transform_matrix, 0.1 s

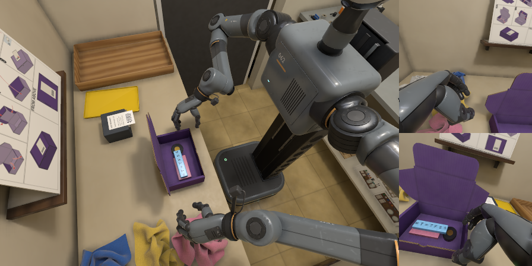R 443 -84 131, 9 36 -93, 97 -23 1, 60, tips 17 4 124, 27 82 125, 6 79 125, -15 78 121. L 526 258 224, 20 -62 -76, -95 -31 0, 29, tips 17 -24 124, 26 -69 125, 6 -70 125, -15 -69 121. Base. Camera 545 345 857, -17 -46 -87, -96 29 4
right matrix: 0.211 0.973 0.092 0.443 0.902 -0.230 0.365 -0.084 0.376 0.006 -0.927 0.131; gripper: 0.060; thumb: 0.017 0.004 0.124; index: 0.027 0.082 0.125; middle: 0.006 0.079 0.125; ring: -0.015 0.078 0.121
left matrix: 0.236 -0.950 0.203 0.526 -0.722 -0.311 -0.618 0.258 0.650 -0.001 -0.760 0.224; gripper: 0.029; thumb: 0.017 -0.024 0.124; index: 0.026 -0.069 0.125; middle: 0.006 -0.070 0.125; ring: -0.015 -0.069 0.121
base: 0.000 0.000 0.000

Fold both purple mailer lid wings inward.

right matrix: 0.205 0.973 0.105 0.441 0.874 -0.231 0.427 -0.098 0.440 0.004 -0.898 0.135; gripper: 0.041; thumb: 0.017 0.016 0.124; index: 0.026 0.070 0.125; middle: 0.006 0.073 0.125; ring: -0.015 0.073 0.121
left matrix: 0.234 -0.951 0.202 0.527 -0.722 -0.310 -0.619 0.258 0.651 -0.001 -0.759 0.224; index: 0.026 -0.070 0.125
